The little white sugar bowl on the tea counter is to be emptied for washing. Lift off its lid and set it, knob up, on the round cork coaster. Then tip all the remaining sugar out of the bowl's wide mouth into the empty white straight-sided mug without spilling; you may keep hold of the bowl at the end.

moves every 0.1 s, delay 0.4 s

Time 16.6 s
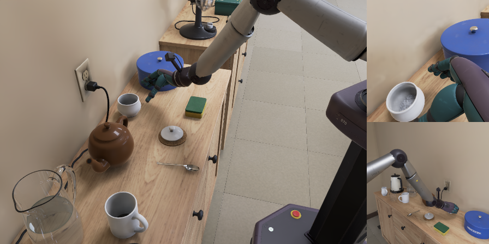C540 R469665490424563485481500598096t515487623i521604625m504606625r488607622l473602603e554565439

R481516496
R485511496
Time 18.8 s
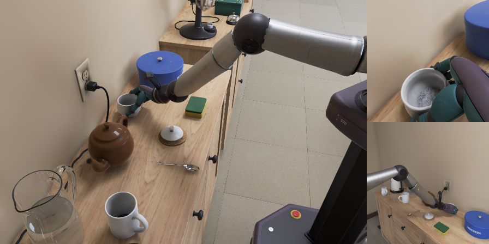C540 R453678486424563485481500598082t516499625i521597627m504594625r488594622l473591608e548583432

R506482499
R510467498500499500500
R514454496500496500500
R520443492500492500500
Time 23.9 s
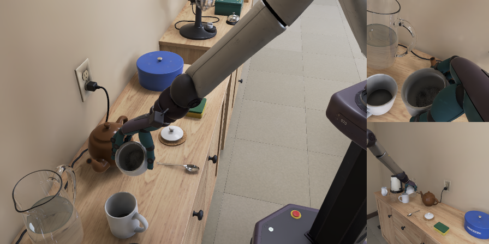C540 R472647387490597480405497532082t516499625i521599626m504594626r488593622l473593608e566535393

R492504484524489497500
R493503485524489497500
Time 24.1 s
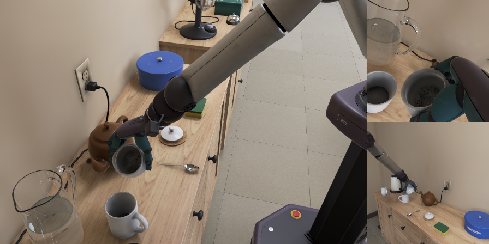C540 R470647385494599491404497527082t516499625i521599626m504594626r488593622l473593608e566537388

R494503485525489498500
R495502486525489499500
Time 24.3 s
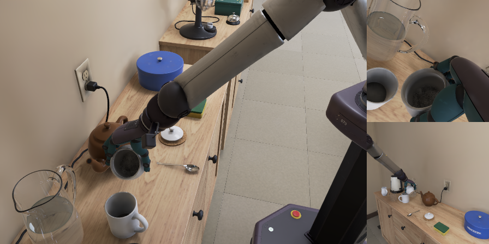C540 R469648383497600504402496521083t515499625i521599626m504594626r488593622l473593608e565539383

R496502486525489500500
R497503486525490500500
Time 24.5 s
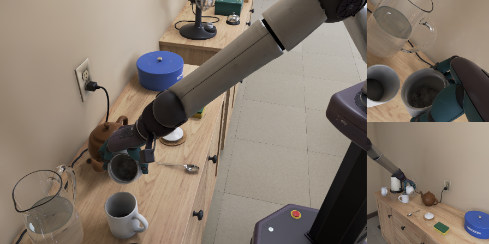C540 R467649381498599516401496514083t515499625i521599626m504594626r488593622l473593608e565542378

R497503487525490500500
R498503487524490501500
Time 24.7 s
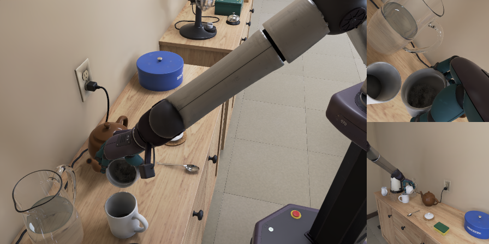C540 R466649380498596529400495508083t515499625i521599626m504594626r488593622l473593608e565546373

R499502488524489502500
R500502488524489503500
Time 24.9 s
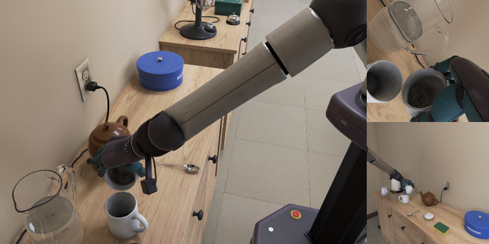C540 R466649378496591541400495501083t515499625i521599626m504594626r488593622l473593608e566549367

R500502488525489504500t502531499m499490500
R500502489524489504500
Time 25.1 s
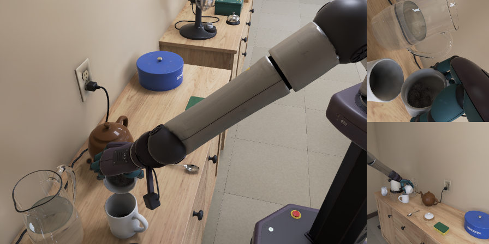C540 R465650376493585553400495495083t515499625i521599626m504594626r488593622l473593608e567553362

R501502490523490504500
R502501492520491504500
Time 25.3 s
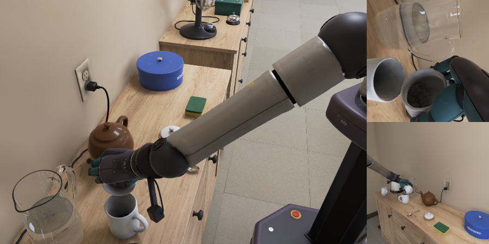C540 R465650375489577562401495489083t515499625i521599626m504594626r488593622l473593608e569557357

R502500493518492505500
R502500494516493504500
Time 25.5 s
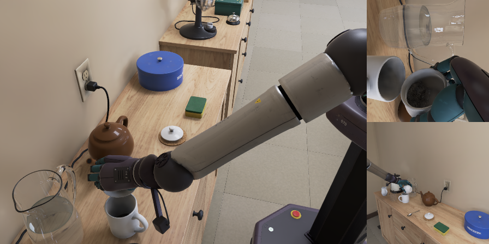C540 R464650373483568571402495482083t516499625i521599626m504594626r488593622l473593608e571561352

R502500495514494504500
R502500496513494504500
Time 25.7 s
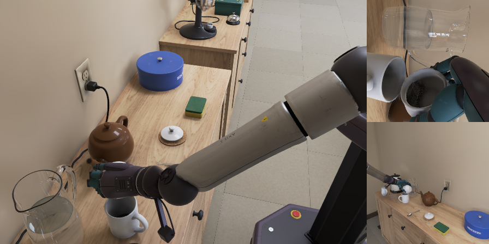C540 R464650372478559578403495477083t516499625i521599626m504594626r488593622l473593608e573565347

R502500496512494504500
R502500497511495504500
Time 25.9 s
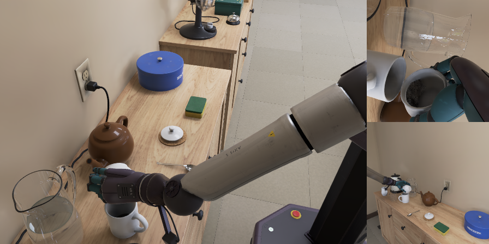C540 R464650371474551582404495472083t516499625i521599626m504594626r488593622l473593608e575569344

R502500496511495504500
R502500497511495504500e506518491
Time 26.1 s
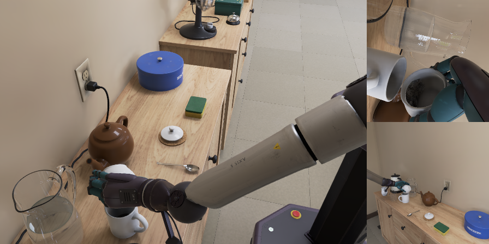C540 R464650370470545584405495469083t516499625i521599626m504594626r488593622l473593608e577572341

R502500496511495504500
R503500497511495504500
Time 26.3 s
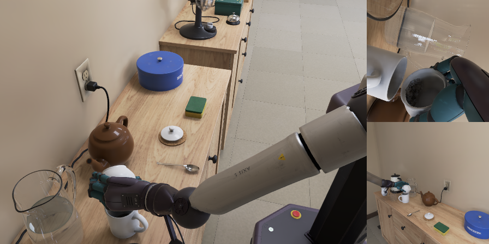C540 R464650369467539586406495466082t516499625i521599626m504594626r488593622l473593608e579575339

R503501497511495505500
R503501497511495505500
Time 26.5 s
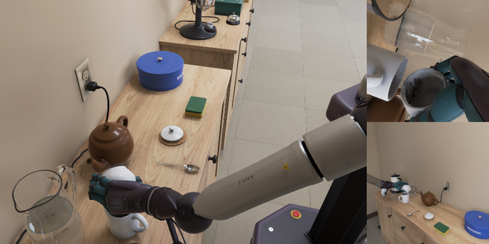C540 R464650369464533587407495463082t516499625i521599626m504594626r488593622l473593608e580578337

R502501497511495505500
R503501497510495505500t499531499i499491502m501490500
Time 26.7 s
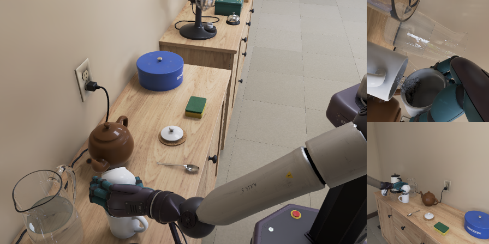C540 R465650368461527588408496460082t516499625i521599626m504594626r488593622l473593608e581581336

R503501497510494505500
R503501498509495505500
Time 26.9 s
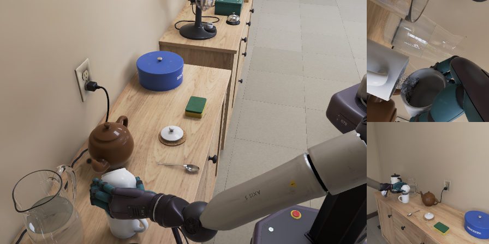C540 R465650367458521588409496458082t516499625i521599626m504594626r488593622l473593608e583584334

R502500498508496504500
R502500500506497503500
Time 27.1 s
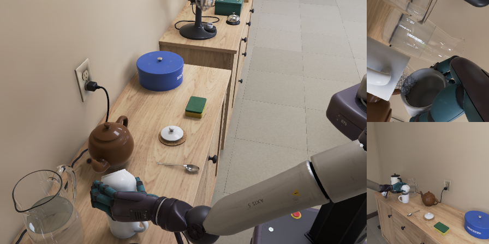C540 R465650367455515588411496455082t516499625i521598627m504594626r488593622l473593608e584588333

hold
hold
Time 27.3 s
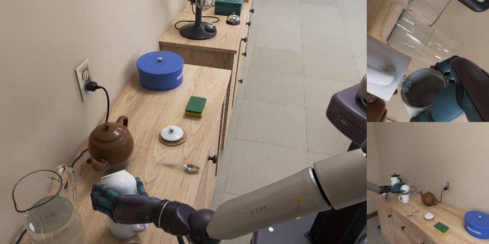C540 R465650366452509587412496452082t515499625i521598627m505594626r488593622l473593608e586591332

hold
hold
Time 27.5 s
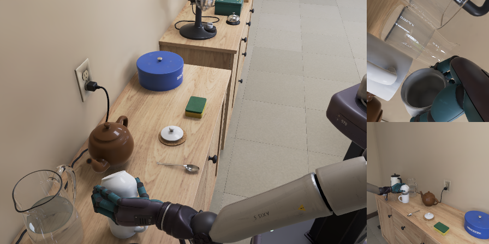C540 R465650366450505587413496450082t515499625i521598627m505594626r488593622l473593608e587593331

hold
hold
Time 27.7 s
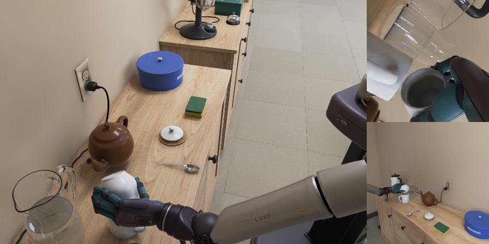C540 R466650366450503586414496450082t515499625i521598627m505594626r488593622l473593608e588594331

R500499502
hold
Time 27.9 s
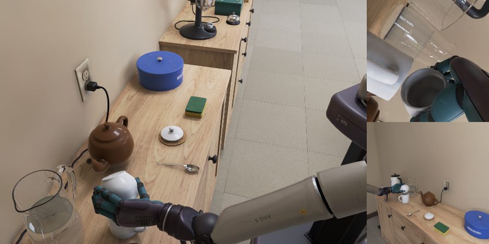C540 R466650366449503586414496450082t515499625i521598627m505594626r488593622l473593608e588595331

hold
R499498503497502498500
R499497504495503497500
R498496505490505495500t501530499m499489500
R498496506487506494500
